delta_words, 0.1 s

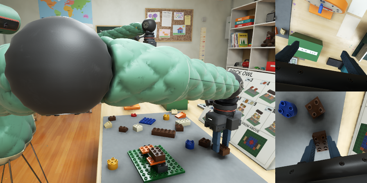R 272 317 563, 0 100 1, 91 0 42, 30. L 71 64 1204, 0 100 0, -26 0 97, 110. Camera 358, 0 22 98, 100 1 0

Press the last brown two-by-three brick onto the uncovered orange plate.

R left 26 up 20 near 2 cw 1 close 30 L right 0 tipaway 0
